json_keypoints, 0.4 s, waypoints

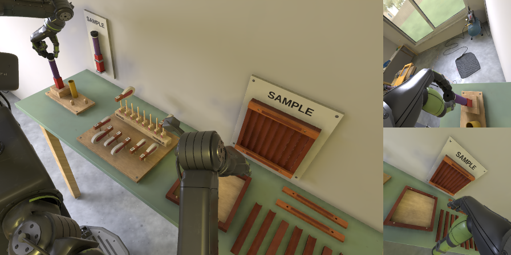R 403 -336 258, 0 0 -100, 100 0 0, 96, tips 15 -12 123, 21 106 124, 4 106 125, -13 107 122, -28 104 102. L 327 540 206, 0 -1 -100, 71 -71 0, 24, tips 15 -26 124, 23 -64 125, 7 -66 125, -10 -43 56, -22 -42 51. Base. Camera 83 -521 772, 53 49 -70, 74 -67 9
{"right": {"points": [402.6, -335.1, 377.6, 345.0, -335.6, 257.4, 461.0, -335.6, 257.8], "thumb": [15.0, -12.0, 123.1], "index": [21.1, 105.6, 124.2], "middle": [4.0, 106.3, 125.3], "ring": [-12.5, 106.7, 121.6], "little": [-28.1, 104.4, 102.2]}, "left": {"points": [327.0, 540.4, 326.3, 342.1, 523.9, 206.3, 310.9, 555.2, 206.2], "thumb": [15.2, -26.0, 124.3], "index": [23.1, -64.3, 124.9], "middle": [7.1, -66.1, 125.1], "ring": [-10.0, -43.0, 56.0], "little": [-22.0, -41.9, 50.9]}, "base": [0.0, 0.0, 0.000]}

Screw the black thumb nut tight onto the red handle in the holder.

{"right": {"points": [401.7, -334.9, 377.9, 344.4, -335.5, 257.6, 460.4, -335.4, 258.2]}, "left": {"points": [328.0, 539.3, 326.9, 327.0, 523.7, 207.0, 328.5, 552.9, 206.8], "thumb": [16.4, -39.1, 121.3], "index": [22.0, -57.4, 123.0], "middle": [6.9, -60.2, 123.1], "ring": [-9.9, -42.6, 56.0], "little": [-21.4, -41.4, 50.6]}, "base": [0.0, 0.1, 0.000]}
